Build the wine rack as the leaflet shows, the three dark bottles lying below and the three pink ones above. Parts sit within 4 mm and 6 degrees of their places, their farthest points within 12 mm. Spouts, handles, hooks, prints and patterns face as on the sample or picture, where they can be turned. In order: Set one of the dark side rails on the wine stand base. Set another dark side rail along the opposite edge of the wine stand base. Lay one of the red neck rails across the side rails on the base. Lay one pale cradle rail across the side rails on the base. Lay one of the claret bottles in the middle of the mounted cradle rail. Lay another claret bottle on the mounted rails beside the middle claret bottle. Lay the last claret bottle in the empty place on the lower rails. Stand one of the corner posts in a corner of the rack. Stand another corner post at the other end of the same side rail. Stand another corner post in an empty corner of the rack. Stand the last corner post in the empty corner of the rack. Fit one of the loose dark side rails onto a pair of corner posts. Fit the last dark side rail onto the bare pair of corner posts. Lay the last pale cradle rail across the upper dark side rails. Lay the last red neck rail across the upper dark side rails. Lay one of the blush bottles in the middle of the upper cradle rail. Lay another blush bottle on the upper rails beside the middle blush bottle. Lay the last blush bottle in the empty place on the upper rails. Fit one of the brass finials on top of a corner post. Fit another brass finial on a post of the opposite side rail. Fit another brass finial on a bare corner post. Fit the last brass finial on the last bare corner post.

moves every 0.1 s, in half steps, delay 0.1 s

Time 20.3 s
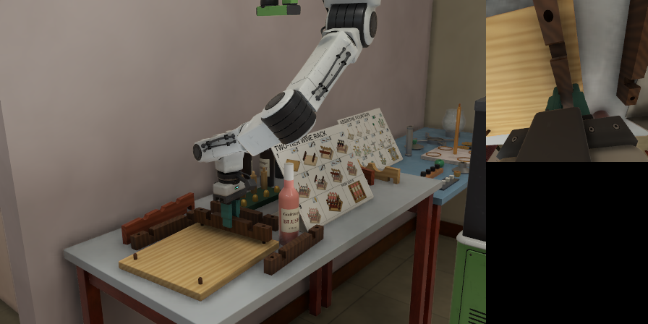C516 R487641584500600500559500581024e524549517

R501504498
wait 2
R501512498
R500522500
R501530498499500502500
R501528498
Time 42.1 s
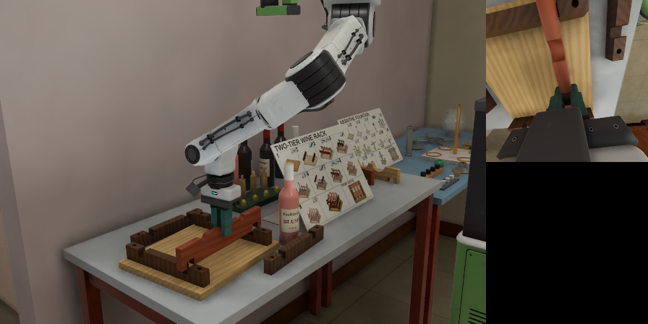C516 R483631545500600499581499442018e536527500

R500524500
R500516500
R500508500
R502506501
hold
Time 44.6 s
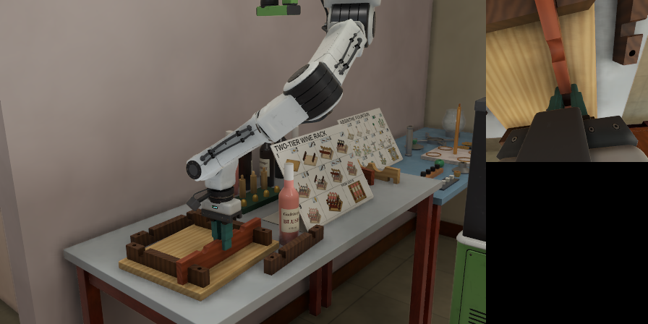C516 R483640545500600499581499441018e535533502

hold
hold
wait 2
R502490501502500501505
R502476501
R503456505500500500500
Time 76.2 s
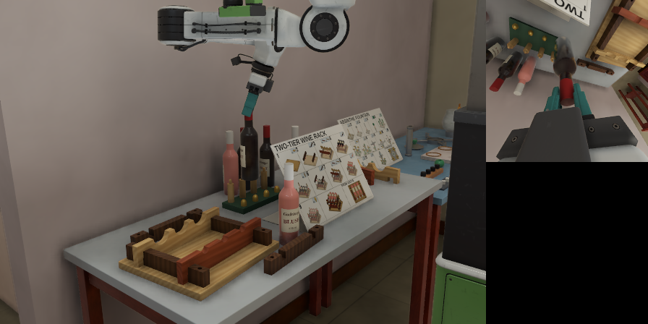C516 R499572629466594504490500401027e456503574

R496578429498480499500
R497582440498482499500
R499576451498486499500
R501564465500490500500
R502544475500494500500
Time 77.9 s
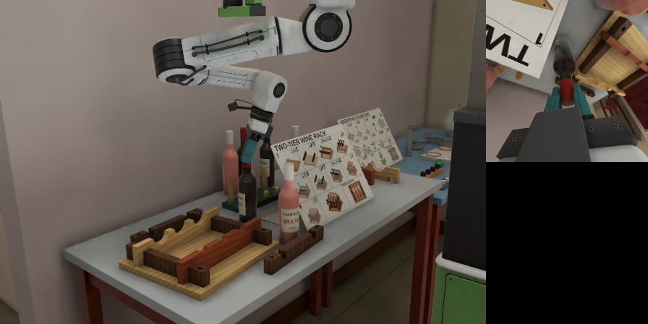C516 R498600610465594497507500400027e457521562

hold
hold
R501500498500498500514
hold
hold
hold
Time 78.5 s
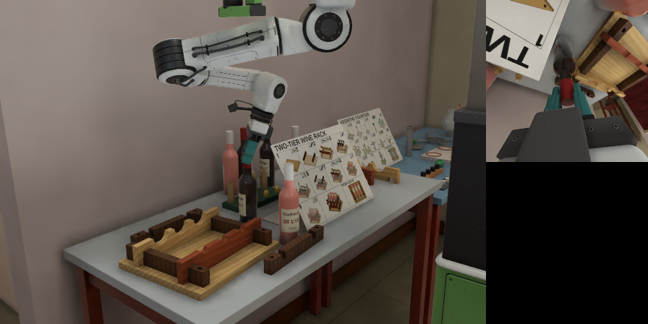C516 R498600610466594497508500400027e457521562

hold
hold
hold
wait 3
R500488500501500498539
R500478500499500496500
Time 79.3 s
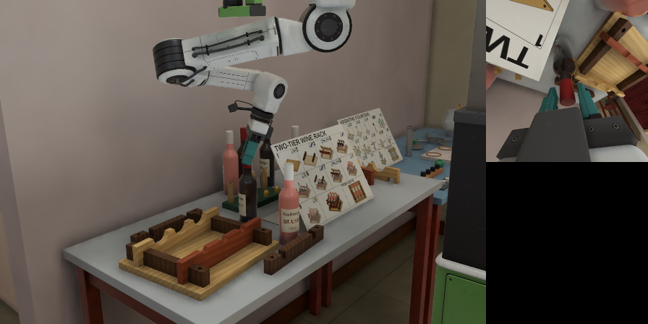C516 R498600610466594497508500400041e456521561

R498466499501500490500
R496460501501500484500
R492458499501500477500
R492460499501500471500e502486423
R492470499503500467500e511516411
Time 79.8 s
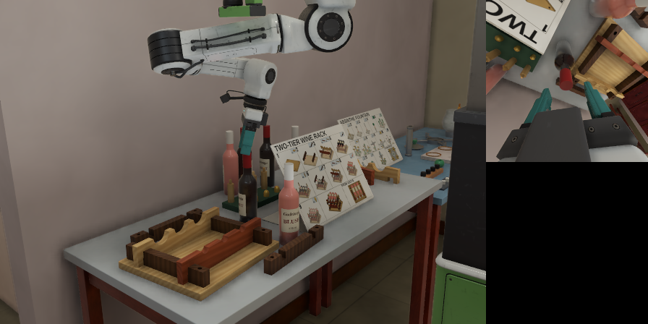C516 R497590610482598498508499400074e456514549

R492482499504500463500
R490490499504500463500
R490492499504500461500
R492494499504500461500
R490496499502500463500
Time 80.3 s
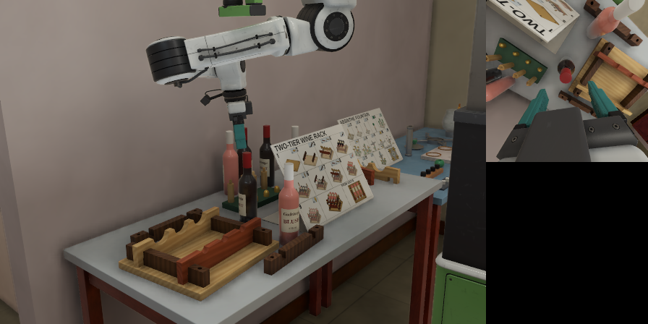C516 R494587610515599501508500400080e460520531

R492498499502500463500
R490500499504500461500
R490508499504500461500
R490518499504500463500
R491536501502500463500
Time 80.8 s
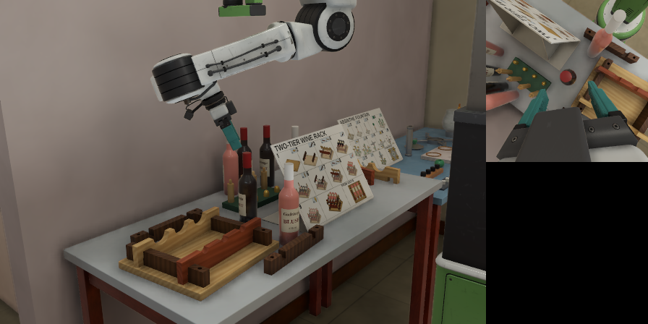C516 R492588609548588503507500400080e465530525

R490552499502500463500
R490570499502500463500e522564516
R488582498504500463500e522564524
R490592499503500465500e522566535
R490594499502500469500e523564544
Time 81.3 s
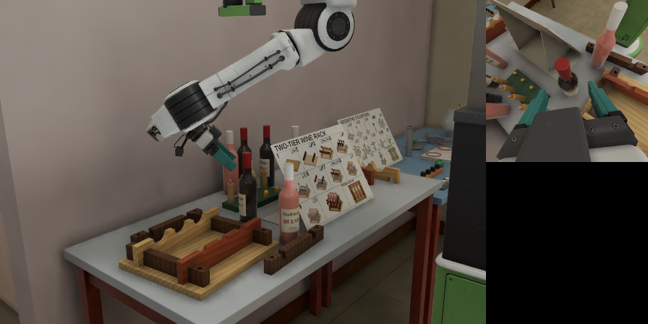C516 R489604609572569505507500400080e469544528

R492582499501500477500e519552544
R494568500501500484500e516540541
R496548499501500490500e511528531
R498532499500500494500e506516521
R498516499
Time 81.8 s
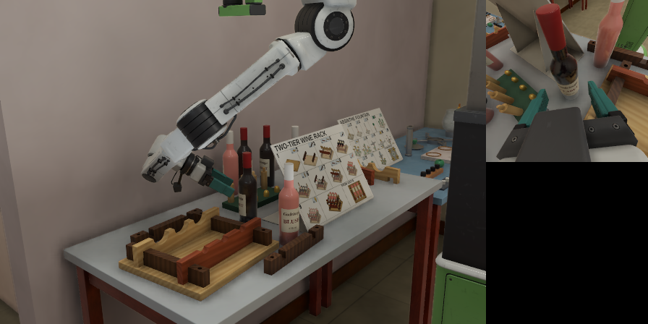C516 R487623609584554506507500400080e474557539

hold
R500498500
hold
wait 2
R504500501
R508502501502502501500
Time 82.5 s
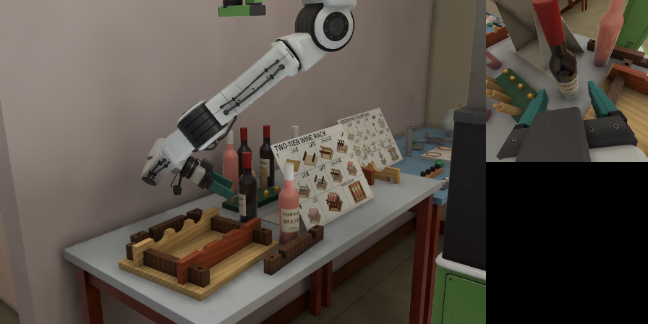C516 R487623609584554506507500400080e474557540

R516506501
R525510502500502500500
R535518501500502500500
R544526502
R544526502
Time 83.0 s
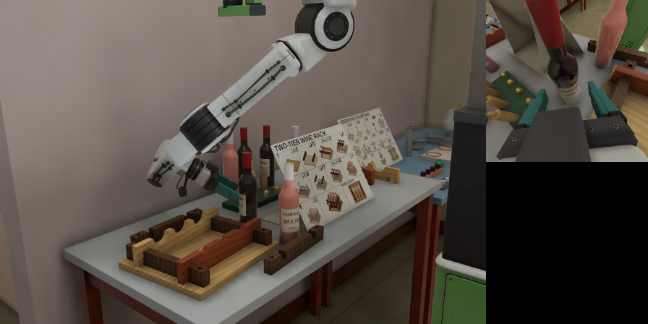C516 R493626609584554505505501400080e477561539

R537524502
R525516502
R516510501
R508504501
hold
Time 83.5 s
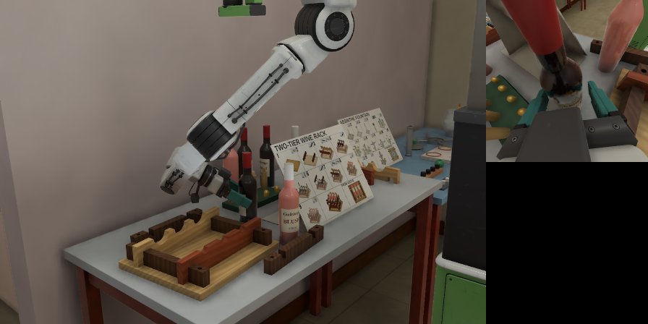C516 R501631610584554505505500400080e480563538

hold
R500500500500500500460
R500500500500500500460
R500500500500500500460
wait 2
R500498500500500500460
R500498500500500500460
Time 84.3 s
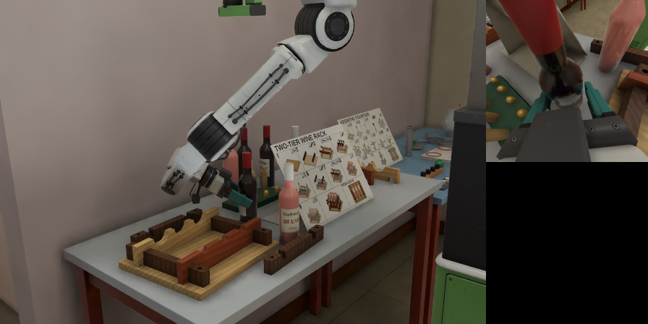C516 R501631610584554505505500400058e480564538

R500498500500500500490
R500498500500500500490
R500498500500500500490
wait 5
R499488497
R497476495501502504500e487482487
R493456489499504508500
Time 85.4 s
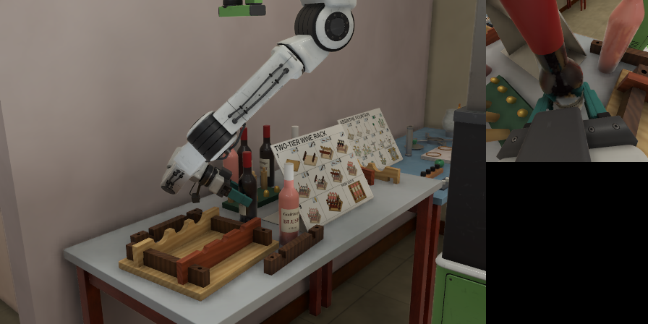C516 R501629609583556504505500400057e479562537

R489436484500506513500
R480420477500508519500
R477414469501510523500e468432458
R475424466499514527500
R474440464501514530500
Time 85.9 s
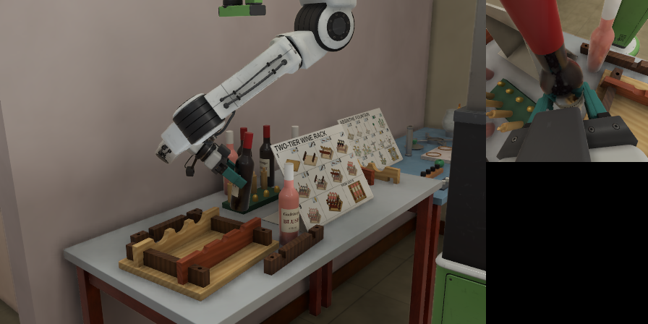C516 R496613604573568499498501400057e474551529

R470458463502514532500
R467472460504514533500
R467484460504516533500
R467492460506516534500e496452467
R466498461505516535500e499454464
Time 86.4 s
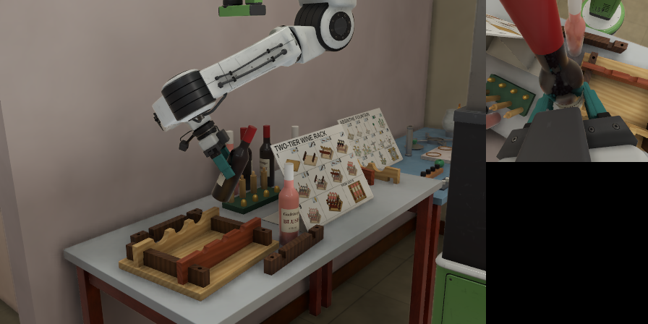C516 R488605593546589493483501401057e470534517

R466500461508516534500e506460462
R466502461508516534500e511466460
R466504461508516534500e515466456
R466508463510514535500e520470454
R466508463510514533500
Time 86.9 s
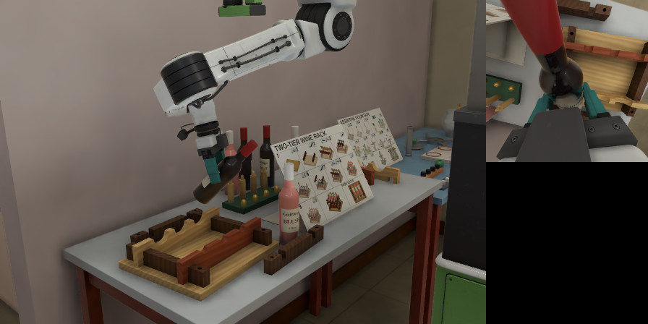C516 R479606583515599496469500405057e473525506

R466510463512516534500
R468512464513516532500
R468514464515514532500
R468516464515514532500
R468520464515516532500
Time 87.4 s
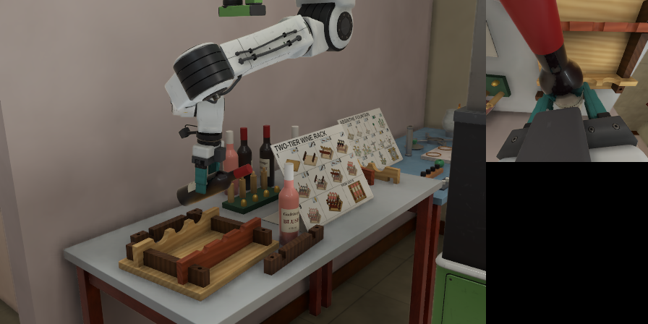C516 R471610574488599506458500409057e481522495

R467524466516516533500
R467534466517514531500
R470544469518514529500
R475548473517512525500
R480546477514510521500
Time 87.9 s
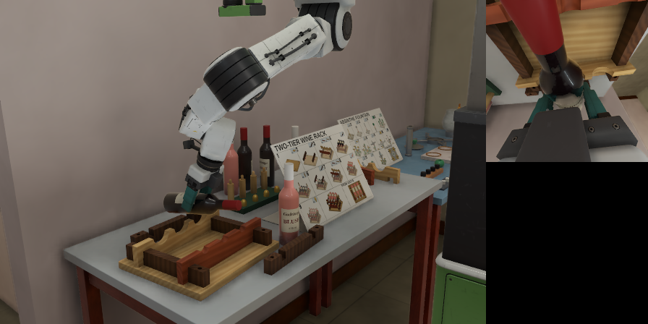C516 R462620566463590524445500416057e496524482

R487534483509508516500e542530487
R491524489506504508500
R496510494503502503500
hold
hold
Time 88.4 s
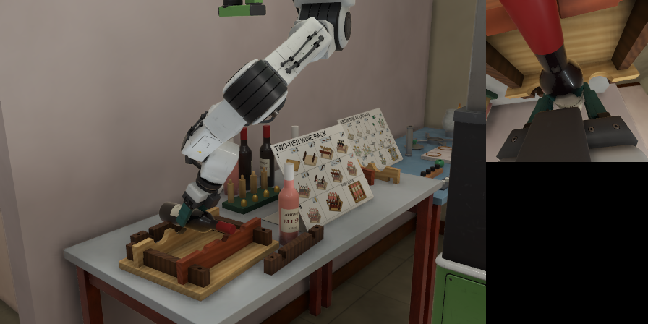C516 R459627563456584532441500419057e505530478

hold
hold
R502498501
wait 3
R500498500
R500502500
R500506500
R500510500498500499500
R500512500
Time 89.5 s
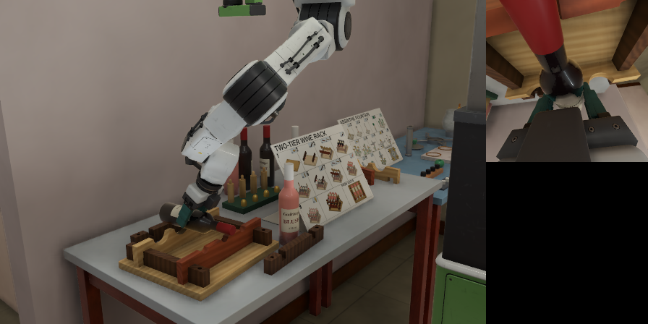C516 R459628563456584532441500419057e505531479

R502514501
R502516501
R502514501
R500510500
R500506500
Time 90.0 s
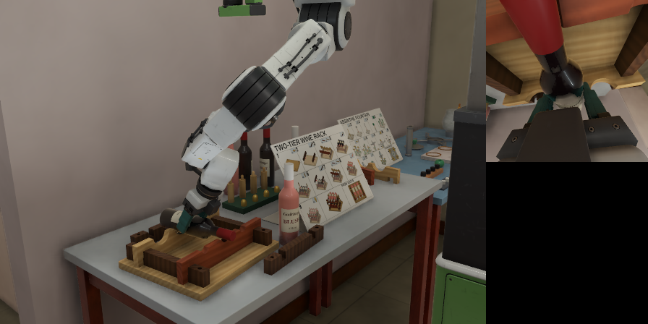C516 R459632563457585531441500419057e505533480

hold
R502500501
hold
hold
R502500501501500498510
hold
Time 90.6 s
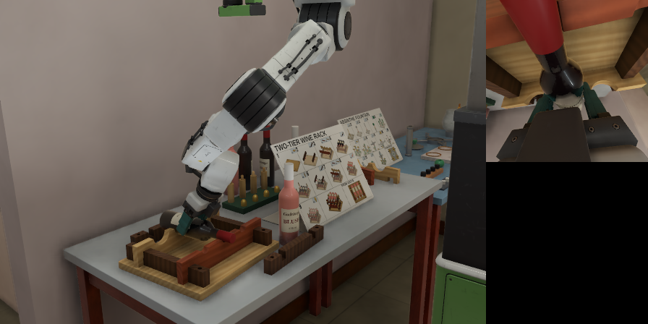C516 R459633563457585531441500419057e505534480

hold
hold
hold
hold
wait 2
R500488500
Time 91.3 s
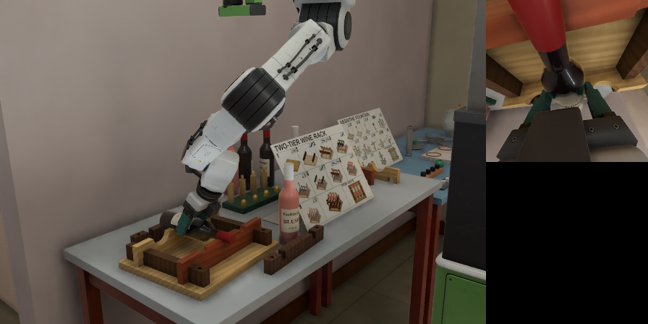C516 R459633563457585531441500419067e504534480

R500474500
R500454500e502472488
R501438503e503462484
R502420507
R506412515
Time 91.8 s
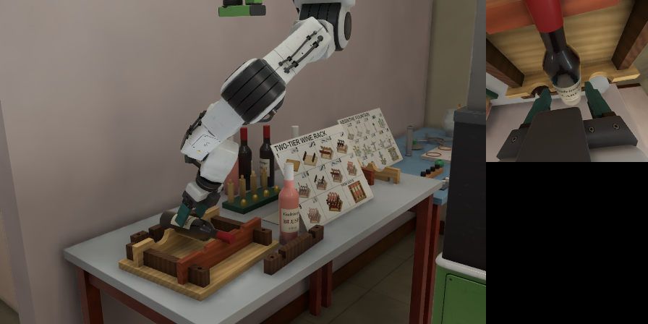C516 R460623563457585531441500419067e504525478

R514418534498500499500
R520434553e474494515
R529452573499500497500e465526530
R534464587499500497500e453548546
R539472597497500497500e441562563
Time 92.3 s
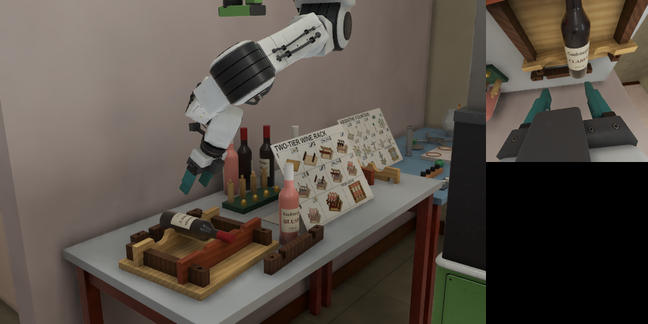C516 R464605576458586530441500419067e496525483

R540474602497500497500e434566579
R540476602497500497500e431566593
R540476602499500497500
R540476602499500497500
R542476602497500497500
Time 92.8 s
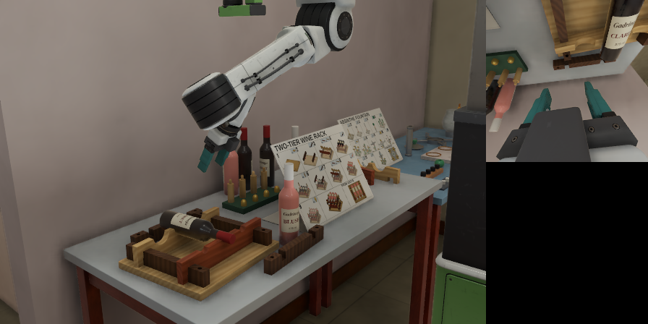C516 R474599599460587528441500419067e482538501

R542476602497500495500e453550634
R540476602e467544637
R540476602499500497500e474534637
R540476602497500497500
R540476602
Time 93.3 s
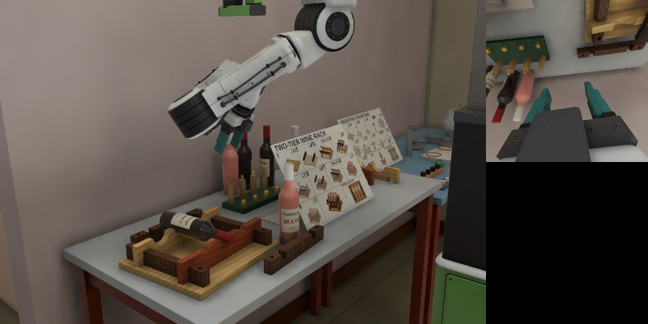C516 R485592629464589526442500419067e469550543

R541476600499500497500
R542476601499500497500e489476635
R542476602499500497500e485446634
R539474604499500497500e494440631
R540474602499500496500e513458618
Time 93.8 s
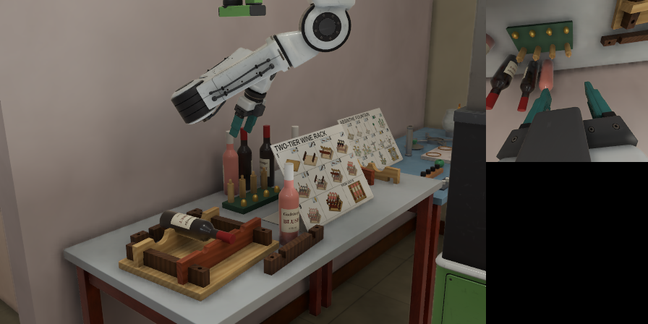C516 R496586655466591524442499419067e467543579

R542476601499500496500
R541476600499500497500
R540478602499502497500
R540480602499502497500
R540488602499500496500
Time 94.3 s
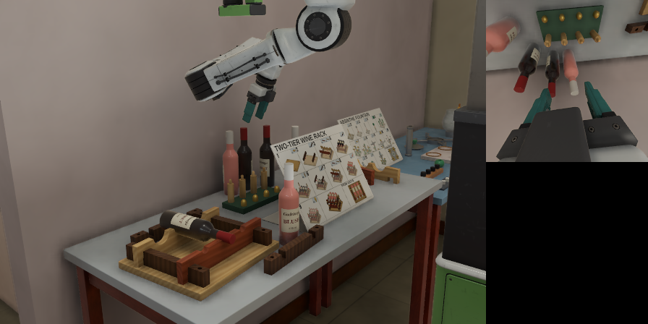C516 R506580682469593522442500419067e476536606

R539498599499500497500
R535518590499500497500
R531534578499500497500
R520544559
R514546540
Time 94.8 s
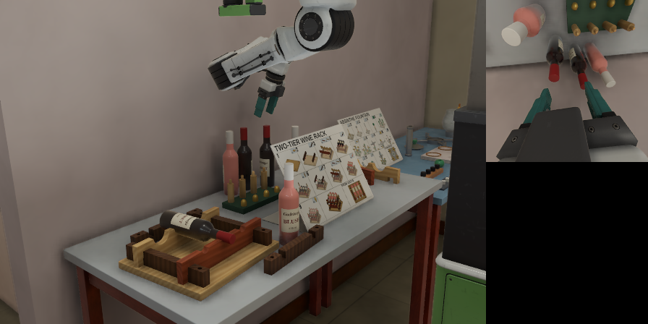C516 R516584705472594519442499418067e491534623

R508540521
R503530509
hold
R498504499
R498500499
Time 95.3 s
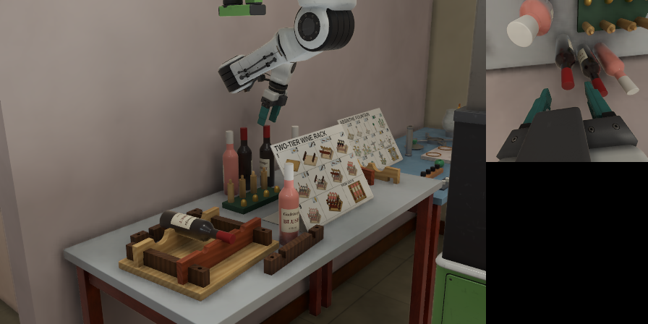C516 R517591709472594520442500418067e494536625

hold
hold
R498504499501500498480
R496512499
R496522499
R498530499
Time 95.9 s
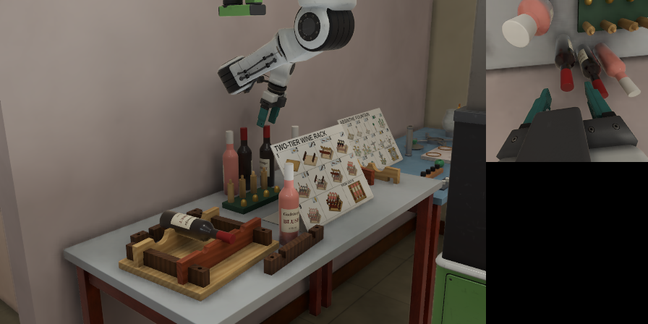C516 R517594709472594520442500418067e494538624

R498532499
R501526498500502500500
R501518498
R500510500
R500504500
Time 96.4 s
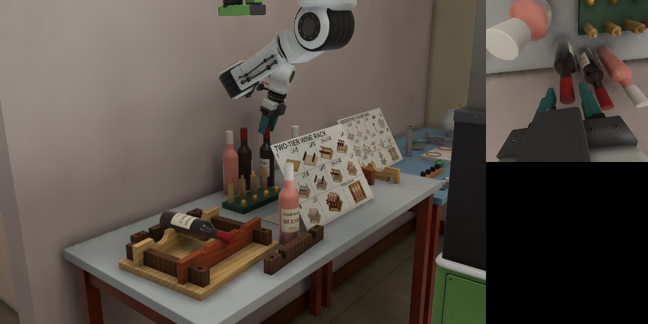C516 R516600709473594520441500419047e495541623

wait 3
R500500500500500500460
R500500500500500500460
R500500500500500500460
R500498500500500500460
R500498500500500500465
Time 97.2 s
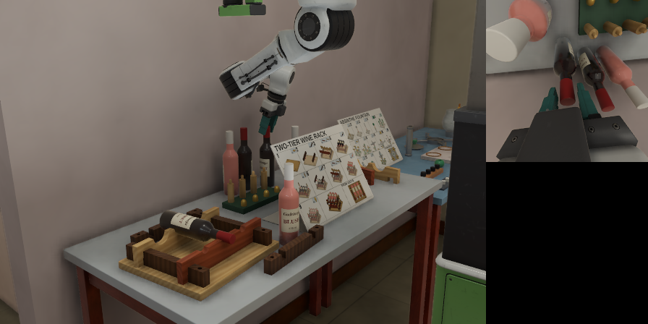C516 R516600709473594520441500419035e495541623

hold
hold
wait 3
R499488497
R499476496
R499454491
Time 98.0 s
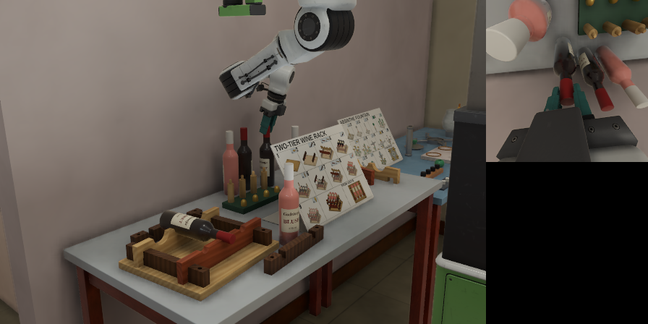C516 R516599709473594520441500419027e494540623

R499436483
R497414476e468462494
R494404466
R492406455
R490418442
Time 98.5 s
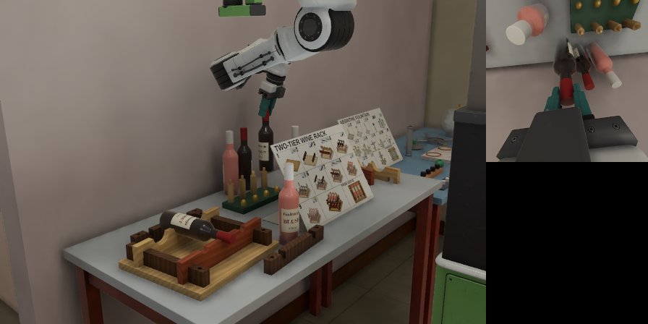C516 R515581703473594520441500419027e488534622

R486434428500504500500e447470457
R484452415500510500500e434452444
R482470403500516500500e428450430
R482482397500520500500e438474420
R481490392500524500500e444496408
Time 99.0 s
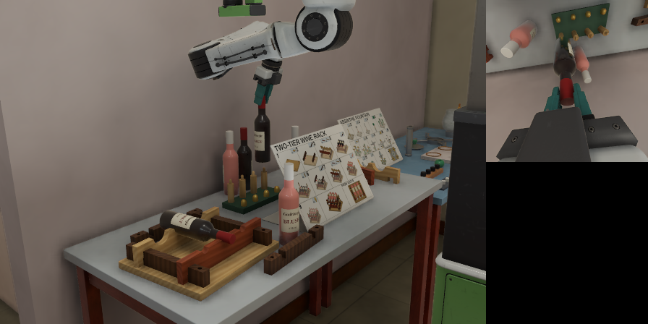C516 R511568679475594523433501426027e471524605

R481492392498528499500e447504398
R483494391498530499500e455504394
R483492393500530500500e459502387
R483492391500530500500
R481494392500530500500
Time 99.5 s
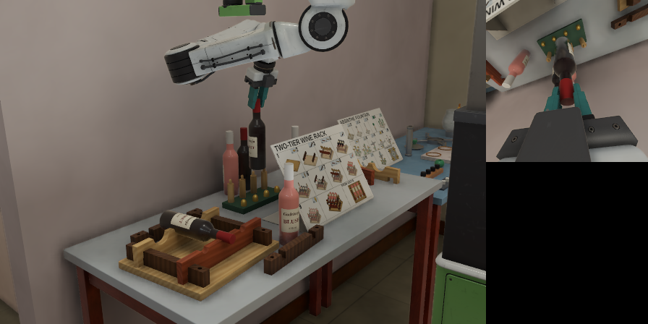C516 R506566652482594529416501445027e459525577

R483496393500528500500
R482502395500524500500
R484512402498518499500
R485528411498512499500
R488550422
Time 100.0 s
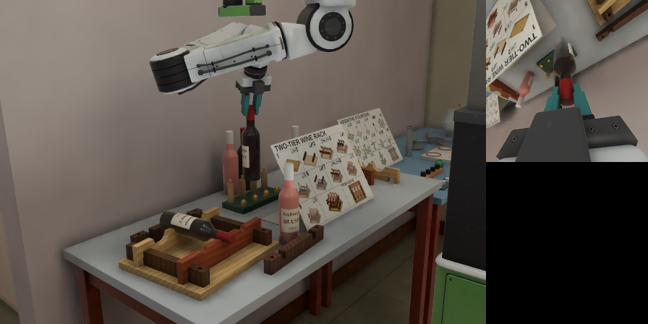C516 R501570626488594532407501462027e459527543

R488566435500502500500
R492580449
R494586460
R495580471
R497566478
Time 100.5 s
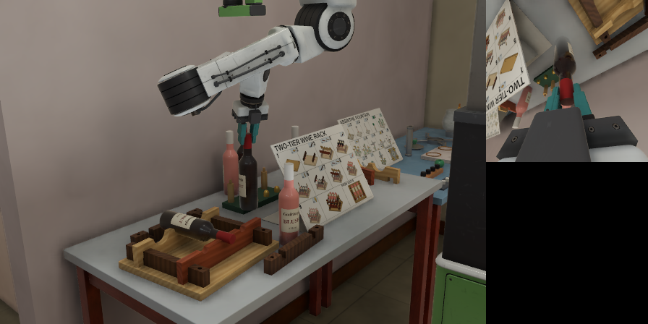C516 R499591614488594532407501463027e469536521

R497544484
R499526489
R500510494
hold
hold
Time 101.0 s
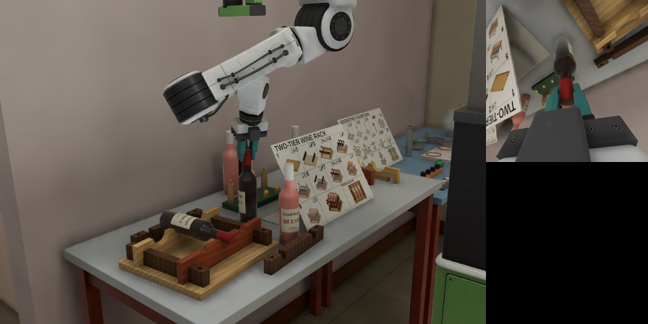C516 R499598611488594532407501463027e471537517

hold
R500502500
R500506500
R500508500
R502506501
hold
